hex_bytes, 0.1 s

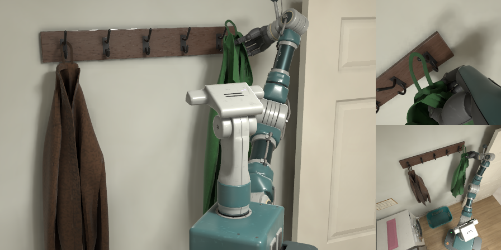R 160 145 1730, -93 36 4, 11 18 98, 21, tips 19 34 122, 21 68 124, 4 71 125, -13 73 121, -28 68 110. Camera 1942, 0 24 97, 100 1 0

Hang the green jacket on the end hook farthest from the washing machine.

7D287784A7F68187D8F13800800800800800800800800800800800800800800800
